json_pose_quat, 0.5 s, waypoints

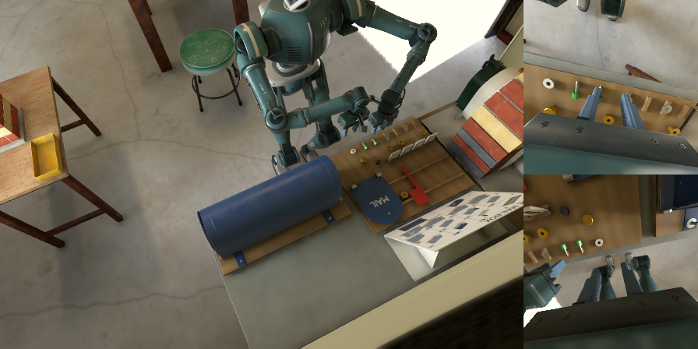R 418 39 908, -4 0 -100, 0 -100 0, 36. L 418 199 818, -4 0 -100, 0 100 0, 36. Base. Camera 1031 -534 2023, -47 13 -87, 42 90 -9
{"right": {"position": [0.418, 0.039, 0.908], "rotation": [0.001, -1.000, -0.002, 0.019], "gripper": 0.036}, "left": {"position": [0.418, 0.199, 0.818], "rotation": [0.018, 0.002, -1.000, 0.000], "gripper": 0.036}, "base": [0.000, 0.000, 0.000]}

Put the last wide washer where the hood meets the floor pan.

{"right": {"position": [0.418, 0.040, 0.908], "rotation": [0.000, -1.000, -0.002, 0.019]}, "left": {"position": [0.418, 0.199, 0.817]}, "base": [0.013, 0.075, -0.001]}
